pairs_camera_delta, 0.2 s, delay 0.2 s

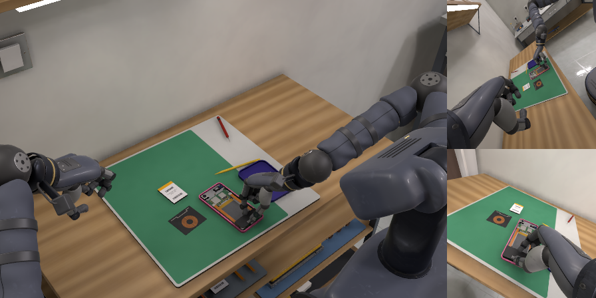R 63 155 1284, -27 85 44, -70 -49 52, 2, tips 15 34 124, 16 59 125, 7 44 66, -10 41 59, -22 40 54. L -240 101 981, 4 66 75, -63 60 -49, 14, tips 17 -26 107, 17 -68 108, 6 -43 74, -10 -40 66, -21 -39 59. Base. Camera 1796, 2 -75 -66

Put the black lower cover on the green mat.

R: position x=-16 y=-4 z=-20 grip=-2 thumb thumb_x=+1 thumb_y=+6 thumb_z=-2 index index_x=+1 index_y=-5 index_z=-1 middle middle_x=+0 middle_y=+0 middle_z=+0 ring ring_x=+0 ring_y=+0 ring_z=+0 little little_x=+0 little_y=+0 little_z=+0 | L: grip=+1 thumb thumb_x=+0 thumb_y=+0 thumb_z=+0 index index_x=+0 index_y=+1 index_z=+0 middle middle_x=+0 middle_y=+0 middle_z=+0 ring ring_x=+0 ring_y=+0 ring_z=+0 little little_x=+0 little_y=+1 little_z=+0 | base forward=+0 left=+0 turn_left=+0.0
